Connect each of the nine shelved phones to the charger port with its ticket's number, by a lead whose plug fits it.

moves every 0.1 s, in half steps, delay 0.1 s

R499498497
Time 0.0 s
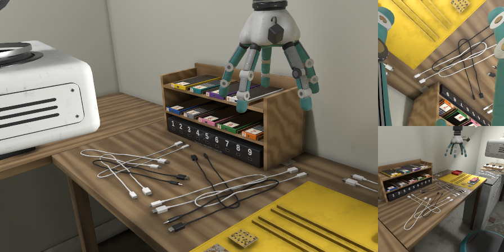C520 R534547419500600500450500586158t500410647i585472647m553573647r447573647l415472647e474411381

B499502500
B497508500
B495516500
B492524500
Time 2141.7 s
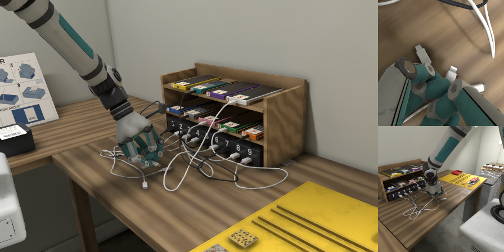C520 R468607476543588480426521436011t500492633i479507590m511515631r515501615l510491616e397477433

R493498484499534502500
R490500485500534500500
R488502484500532500500
R487502482500532500500
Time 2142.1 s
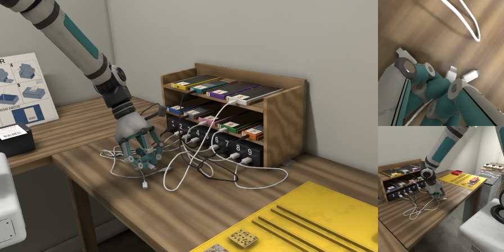C520 R466607472536588470412521457011t500493633i479507590m511515631r515501615l510491616e399478436

R489500483500534500500
R488500484500534500500
R488502484500532500500
R488502484500530500500
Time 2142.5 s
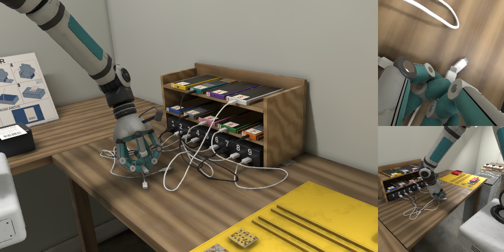C520 R463607469527588461404521481011t500493633i479507590m511515631r515501615l510491616e401479437

R492500486500526500500
R494500490500518500500
R497500494500510500500
hold
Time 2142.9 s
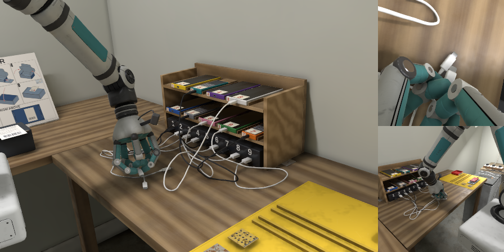C520 R461608467520588457402521498011t500492633i479507590m511515631r515501615l510491616e402480438

hold
hold
hold
R503502490503496499500
R507508483505492498500
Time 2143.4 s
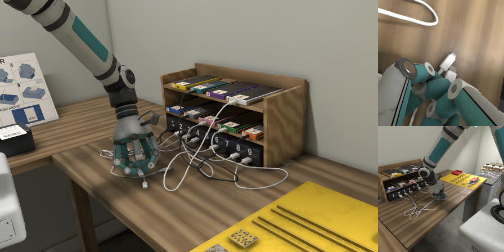C520 R461608466520588457402521498011t500493633i479507590m511515631r515501615l510491616e402480438

R510512478508490498500
R512512479508492498500
R506512485504494497500
R501510494501498498500
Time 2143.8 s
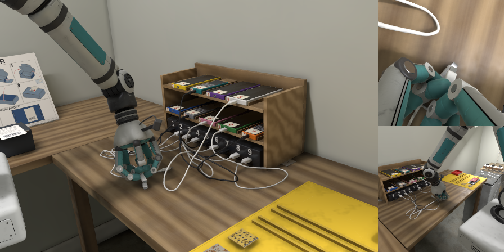C520 R464611463524590463403523493011t500493633i479507590m511515631r515501615l510491616e402479436

R499508497
R499506497
R499502497
hold
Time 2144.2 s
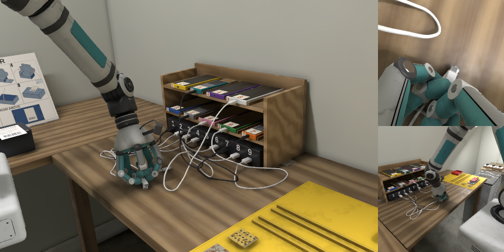C520 R464613463525590463403523492011t500493633i479507590m511515631r515501615l510491616e403480436

hold
hold
Ri501500502m499498499r500498499l501502499
hold
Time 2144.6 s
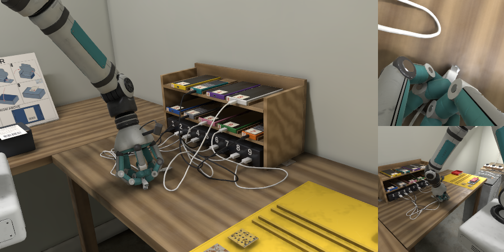C520 R464613463525590463403523492011t500492633i479507590m511515631r515501615l510491616e403480436

Rl501502499
hold
Rr500498499
Rm499499499
hold
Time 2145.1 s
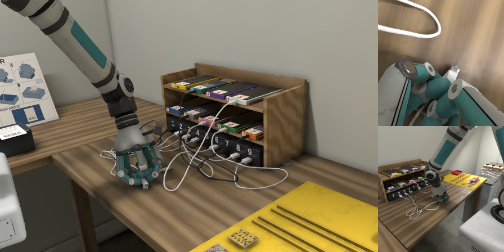C520 R464613463525590463403523492012t500493632i479507590m511516631r515501615l510490616e403480436

hold
hold
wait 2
Rt500499501m500501500
hold
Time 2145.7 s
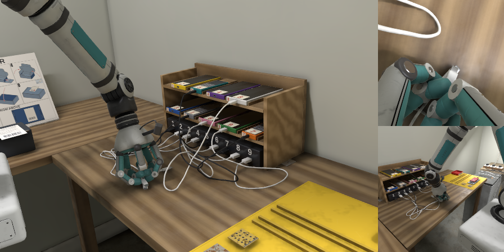C520 R464613463525590463403523492012t500493632i479507591m511516631r515501615l510491616e403480436

Rt500499500m501501501
Rt500499500m501501501
Rt500499500m501501501l501502499
Rt500499500m501501501
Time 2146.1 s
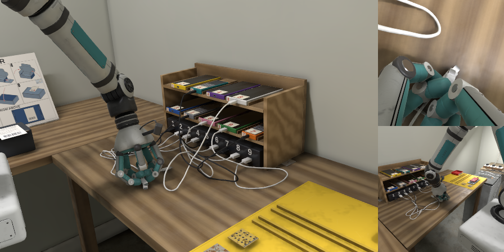C520 R464613463525590463403523492015t500490634i479507591m512517632r515501616l510490617e403480436

Rt500499500m501501501l501502499
Rt500499500m501501501
Rt500499500m501501501
hold
Rr500498499
Rt500499501
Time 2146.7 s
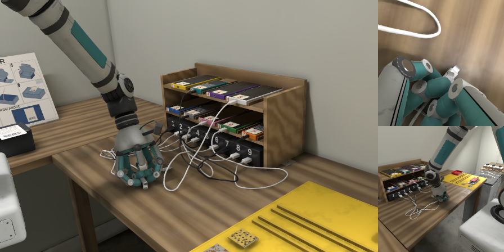C520 R464613463525590463403523492017t500488635i480507591m514518634r515502616l510490617e403480436

Rt500488503i500500502m503504506r497486486l506513485
R498490499t500482504r496485484l506514484
R497482501t500482503m503504506r497485484l506514483
R494476506496496503500t500483501m503505505r497485483
R488474514491490504500m504505505
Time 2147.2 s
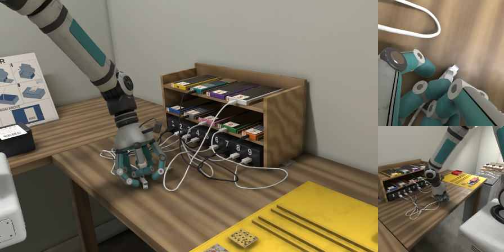C520 R464611463525590464403523492031t500472639i479507591m516522640r515501615l510491616e402479435

R479480521484484507500t500494500m504505505
R475486525481482510500m503504504
R478492522483484509500
R487494516487488507500
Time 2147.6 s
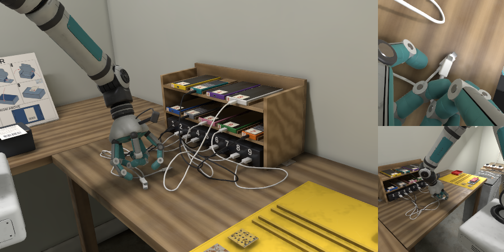C520 R460607467524587457404517480043t500462639i479507590m521528646r515500615l510491616e400480438

R493496505
hold
R499498497
hold
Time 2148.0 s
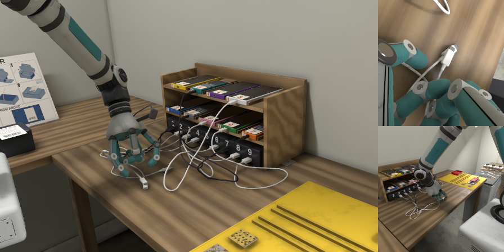C520 R458606469524585453404513474044t500462639i479507590m522529647r515500615l510491616e401481441

Rt500492502m494492500
Rt500513499m493491501
Rt500524498m493491500
Rt500523498m494492499
Rt500512500
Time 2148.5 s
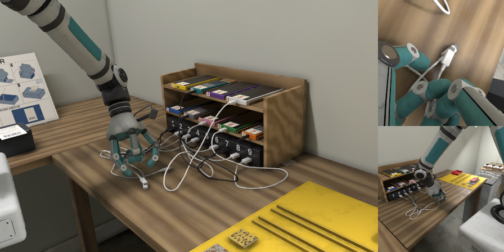C520 R458606470524585453404513474031t500472639i479507590m516522648r515500615l510491616e401481441

Rt500502502
Rt500499503
hold
Rt500499502
Rt500499502
Rt500498502
Rt500498502
Rt500498502
Rt500487502m505506500
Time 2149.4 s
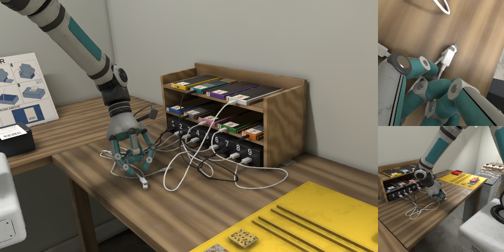C520 R458606470524585453404513474021t500479644i479507590m512517646r515500615l510491616e401481441

Rt500477502
Rt500477501
Rt500485500
hold
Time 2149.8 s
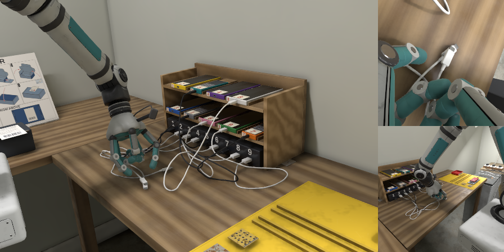C520 R458606470524585453404513474042t500455646i479507590m517522646r515500615l510491616e401481441

Rm500501500
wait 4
Rt500505500m495493500
Rt500522500
Rt500522500
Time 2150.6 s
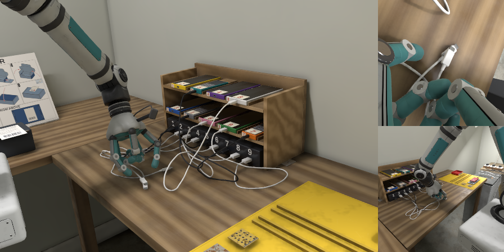C520 R458606470524585453404513474040t500456646i479507590m515521647r515500615l510491616e401481441

Rt500517500
Rt500506500
Rt500502500
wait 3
R501506494497502501500
